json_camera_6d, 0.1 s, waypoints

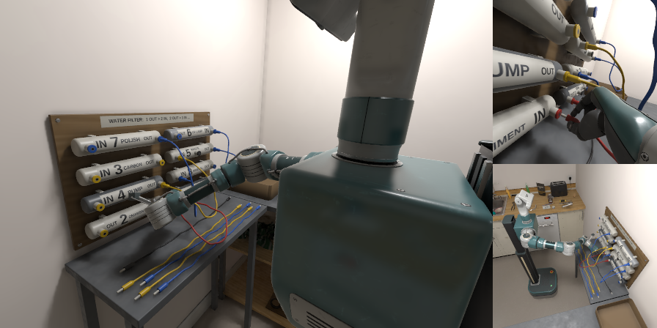R -296 169 871, -34 54 77, 33 -70 63, 1, tips 15 36 124, 16 59 126, 6 45 64, -10 43 57, -22 41 51. Base. Camera 505, 5 -96 -27
{"arm": {"position": [-0.296, 0.169, 0.871], "rotation": [-0.881, -0.470, -0.059, 0.332, -0.702, 0.630], "gripper": 0.001, "thumb": [0.015, 0.036, 0.124], "index": [0.016, 0.059, 0.126], "middle": [0.006, 0.045, 0.064], "ring": [-0.010, 0.043, 0.057], "little": [-0.022, 0.041, 0.051]}, "base": [0.000, 0.000, 0.000]}

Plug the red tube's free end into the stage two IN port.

{"arm": {"position": [-0.296, 0.169, 0.871], "rotation": [-0.879, -0.474, -0.057, 0.337, -0.701, 0.629], "gripper": 0.000, "thumb": [0.017, 0.049, 0.120], "index": [0.018, 0.046, 0.121], "middle": [0.006, 0.044, 0.063], "ring": [-0.010, 0.043, 0.056], "little": [-0.021, 0.041, 0.051]}, "base": [0.000, 0.000, 0.001]}
